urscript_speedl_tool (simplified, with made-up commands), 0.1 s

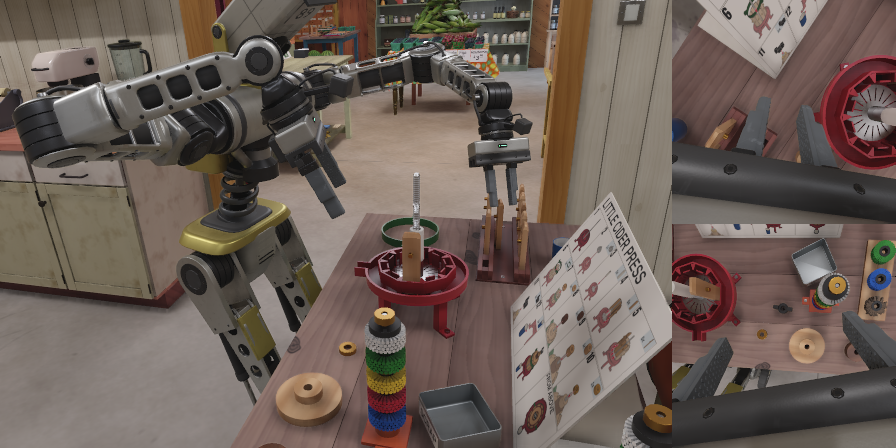R -16 268 708, 43 90 -1, -3 0 -100, 110. L 313 409 983, 4 91 -42, -99 0 -10, 28. Base. Camera 1394, -2 41 91, 100 6 0

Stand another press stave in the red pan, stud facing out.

right: speedl(in_tool([0.000, 0.000, 0.000, 0.00, 0.00, 0.00]), a=5)
right: rq_move(0)
left: speedl(in_tool([-0.186, -0.155, 0.024, -0.38, 0.01, 0.70]), a=5)
left: rq_move(190)
set_base([0.000, 0.000, 0.00])
